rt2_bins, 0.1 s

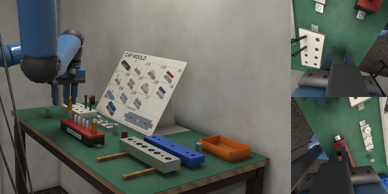R 317 93 111, 3 15 -99, 98 -21 0, 17. L 351 248 72, 0 0 -100, -99 -10 0, 38. Base. Camera -248 -1121 415, 59 78 -21, 81 -59 4

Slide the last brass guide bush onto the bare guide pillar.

0 128 128 123 128 128 128 255 128 128 128 128 128 128 151 128 128 128
